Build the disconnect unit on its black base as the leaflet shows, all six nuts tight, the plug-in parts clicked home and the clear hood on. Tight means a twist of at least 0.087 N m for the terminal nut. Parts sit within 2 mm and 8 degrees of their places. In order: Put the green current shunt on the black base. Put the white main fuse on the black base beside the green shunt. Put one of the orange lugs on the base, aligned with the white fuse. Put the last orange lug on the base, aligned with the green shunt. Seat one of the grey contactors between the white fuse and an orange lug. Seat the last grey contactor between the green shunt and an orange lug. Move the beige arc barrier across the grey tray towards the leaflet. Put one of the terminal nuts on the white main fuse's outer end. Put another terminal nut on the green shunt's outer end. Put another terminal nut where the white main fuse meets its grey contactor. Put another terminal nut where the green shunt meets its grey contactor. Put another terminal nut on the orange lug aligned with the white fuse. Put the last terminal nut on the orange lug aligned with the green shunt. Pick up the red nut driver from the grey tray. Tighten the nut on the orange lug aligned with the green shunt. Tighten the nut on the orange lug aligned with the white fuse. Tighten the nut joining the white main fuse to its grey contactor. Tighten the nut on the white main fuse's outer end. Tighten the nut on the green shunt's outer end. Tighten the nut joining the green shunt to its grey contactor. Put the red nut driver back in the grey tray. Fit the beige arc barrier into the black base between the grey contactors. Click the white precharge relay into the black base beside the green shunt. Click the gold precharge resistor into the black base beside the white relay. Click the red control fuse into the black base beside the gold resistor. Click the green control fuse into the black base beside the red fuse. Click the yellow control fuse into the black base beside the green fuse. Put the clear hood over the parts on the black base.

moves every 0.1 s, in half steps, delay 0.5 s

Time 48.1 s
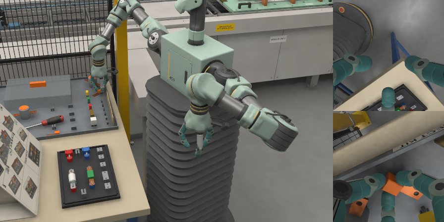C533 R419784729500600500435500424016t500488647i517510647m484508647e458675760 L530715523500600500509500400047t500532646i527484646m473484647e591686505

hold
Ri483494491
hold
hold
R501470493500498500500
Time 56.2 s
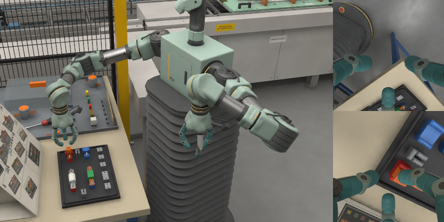C533 R398770601503600499531498405028t500478646i519511647m481511647e412716669 L531716522500600500509500400047t500532646i527484646m473484647e592686505

R456530559501484502500t500506499i494497499m505497499
Rt500506500i494497500m505497500
R491508515501496502500t500506500i495497500m505497500
Rt500505500i496498500m504497500
Rt500502499i496498498m503498498
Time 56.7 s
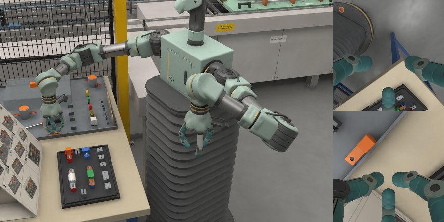C533 R381772622501600499551499414010t500486647i511506647m489507647e411712687 L530715523500600500509500400047t500532646i527484646m473484647e592686505

Rt500507496i490494494m509494494
R501500502t500512493i484490489m515491490
R501514502t500515492i481489487m518490488
R503532501
R505540502
R507538506
